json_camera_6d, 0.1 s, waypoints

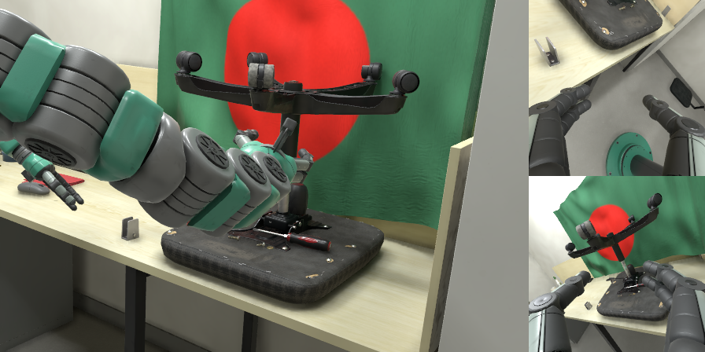R 21 -48 982, 16 -28 95, 89 46 -1, 73, tips 0 -46 146, 12 44 147, -12 44 147. L -474 62 1410, 69 73 5, 19 -12 -97, 72, tips 0 45 146, 12 -44 147, -12 -44 147. Camera 591, 7 -97 -25
{"right": {"position": [0.021, -0.048, 0.982], "rotation": [0.433, -0.842, -0.321, 0.887, 0.462, -0.014], "gripper": 0.073, "thumb": [0.000, -0.046, 0.146], "index": [0.012, 0.044, 0.147], "middle": [-0.012, 0.044, 0.147]}, "left": {"position": [-0.474, 0.062, 1.410], "rotation": [0.700, -0.679, 0.221, 0.195, -0.116, -0.974], "gripper": 0.072, "thumb": [0.000, 0.045, 0.146], "index": [0.012, -0.044, 0.147], "middle": [-0.012, -0.044, 0.147]}}

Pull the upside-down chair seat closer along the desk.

{"right": {"position": [0.049, -0.026, 1.034], "rotation": [0.587, -0.732, -0.347, 0.764, 0.643, -0.065], "gripper": 0.080, "thumb": [0.000, -0.050, 0.146], "index": [0.012, 0.048, 0.147], "middle": [-0.012, 0.048, 0.147]}, "left": {"position": [-0.464, 0.108, 1.427], "rotation": [0.709, -0.603, 0.364, 0.459, 0.003, -0.889], "gripper": 0.080, "thumb": [0.000, 0.049, 0.146], "index": [0.012, -0.048, 0.147], "middle": [-0.012, -0.048, 0.147]}}
